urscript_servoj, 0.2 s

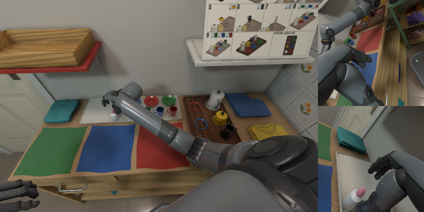R joints 24 12 -25 92 20 -57 4, 656 -44 116, 20 13 -97, 84 49 24, 66, tips 20 7 124, 28 91 126, 6 88 125, -14 42 56. L joints -21 54 27 125 -82 95 117, 312 280 238, 0 0 -100, -17 99 0, 96, tips 17 13 122, 29 -106 123, 6 -107 125, -18 -107 121. Torso joints 666. Base. Head -28 48. Camera 120 -37 659, 59 -31 -74, -47 -88 0
servoj([0.4236, 0.2075, -0.4361, 1.6112, 0.3403, -0.9902, 0.0659]) # right
rq_move(81) # right
set_thumb([0.020, 0.007, 0.124]) # right
set_index([0.028, 0.091, 0.126]) # right
set_middle([0.006, 0.088, 0.125]) # right
set_ring([-0.014, 0.042, 0.056]) # right
servoj([-0.3741, 0.9397, 0.4661, 2.1894, -1.4279, 1.6499, 2.0404]) # left
rq_move(0) # left
set_thumb([0.017, 0.013, 0.122]) # left
set_index([0.029, -0.106, 0.123]) # left
set_middle([0.006, -0.107, 0.125]) # left
set_ring([-0.018, -0.107, 0.121]) # left
set_torso([0.666])
set_base([0.000, 0.000, 0.0000])
set_head([-0.4899, 0.8386])

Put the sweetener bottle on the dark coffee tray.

servoj([0.4276, 0.1954, -0.4424, 1.5889, 0.3269, -0.9716, 0.0718]) # right
set_ring([-0.013, 0.042, 0.056]) # right
servoj([-0.3739, 0.9398, 0.4658, 2.1900, -1.4277, 1.6498, 2.0412]) # left
set_base([0.000, 0.000, -0.0004])
set_head([-0.4881, 0.8384])
